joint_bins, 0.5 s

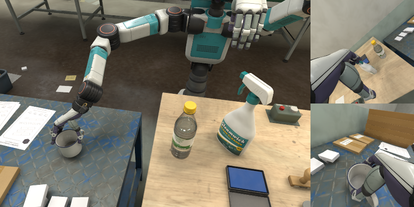R joints 89 62 -94 70 45 -54 116, 691 -545 798, 48 11 -87, 22 -97 0, 81, tips 15 0 122, 21 100 120, 4 92 123, -12 92 120, -28 92 103. L joints 139 21 -85 86 93 -97 66, 522 -2 1214, 0 0 -100, -100 0 0, 93, tips 15 10 122, 21 -103 119, 4 -105 123, -13 -106 119, -28 -102 98. Torso joints 270. Camera 1096 -154 1467, -71 -8 -70, -15 99 3

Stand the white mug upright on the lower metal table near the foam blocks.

126 127 127 121 129 132 127 181 128 128 128 128 128 128 128 128 128 128 128 128 128 128 128 128 128 128 128 128 128 128 255 128 128 128 128 128 128 128 128 128 128 128 128 128 128 128 128
